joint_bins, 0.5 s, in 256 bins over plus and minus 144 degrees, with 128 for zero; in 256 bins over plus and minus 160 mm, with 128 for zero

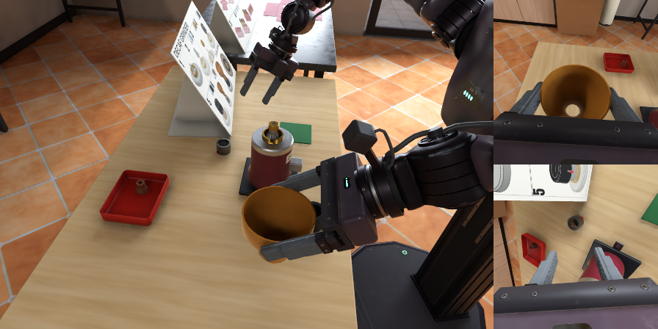R joints 129 62 -123 114 -62 -1 45, 545 -264 178, 47 10 -88, -88 -7 -47, 58. L joints 121 70 -108 117 -46 -14 -62, 604 228 284, 79 -25 -56, -29 -96 0, 94. Torso joints 661. Base. Camera 693 513 641, -12 -74 -67, -99 15 2

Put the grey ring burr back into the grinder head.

114 136 126 131 151 110 67 134 128 128 128 128 128 128 128 205 129 128 128 128
